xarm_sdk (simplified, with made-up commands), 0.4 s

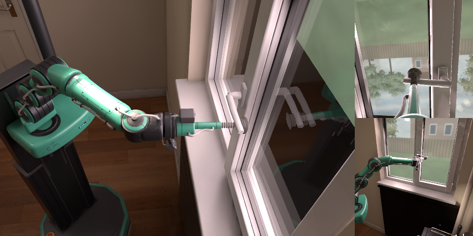R 793 204 1582, 77 64 -1, -64 77 -2, 40. Camera 970 -309 2180, -40 53 -75, 79 62 1
arm.set_servo_cartesian([793.5, 204.2, 1581.9, -109.9, 88.8, -69.9])
arm.set_gripper_position(850)

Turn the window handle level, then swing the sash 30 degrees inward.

arm.set_servo_cartesian([756.1, 147.7, 1593.6, -100.7, 89.2, -55.7])
